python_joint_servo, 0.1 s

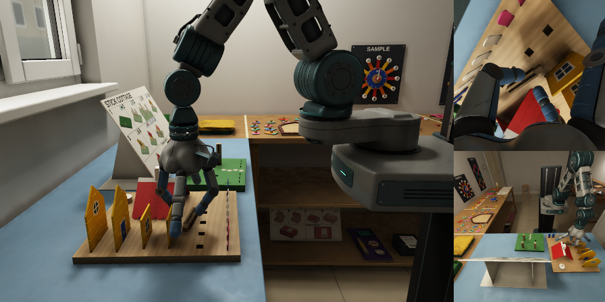R joints -19 2 24 127 0 29 16, 513 141 60, 0 0 -100, 100 0 0, 27, tips 0 -23 157, 124 0 138, 0 23 158, -124 0 138. Torso joints 580. Base. Camera 376 774 382, 8 -95 -29, -100 -8 -1
arm.servo_j([-0.329, 0.043, 0.423, 2.219, 0.001, 0.501, 0.282])
arm.gripper.move(0.027)
arm.move_thumb(0.000, -0.023, 0.157)
arm.move_index(0.124, 0.000, 0.138)
arm.move_middle(0.000, 0.023, 0.158)
arm.move_ring(-0.124, 0.000, 0.138)
torso.move(0.580)
base.move(0.000, 0.000, 0.000)

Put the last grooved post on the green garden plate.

arm.servo_j([-0.329, 0.045, 0.452, 2.215, 0.001, 0.476, 0.289])
arm.move_middle(0.000, 0.023, 0.157)
